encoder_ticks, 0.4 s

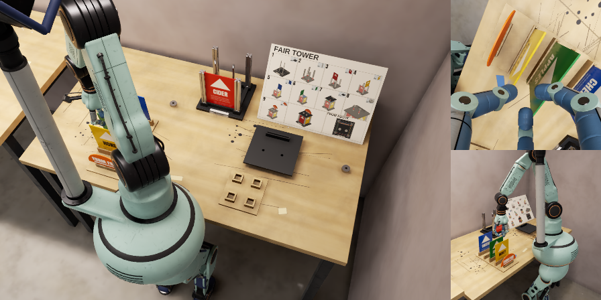R joints -53 11 133 -8 32 60, 202 273 220, 0 0 -100, 100 -1 0, 24, tips 0 -20 146, 17 10 147, -17 10 146. Torso joints 304. Base. Camera -462 -406 1252, 53 20 -82, 33 -95 -2
1450,2177,3563,1954,2413,2728,24,0,-20,146,17,10,147,-17,10,146,304,0,0,2048

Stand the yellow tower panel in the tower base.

1434,2253,3578,1925,2324,2776,24,0,-20,146,17,10,147,-18,10,146,304,0,0,2048
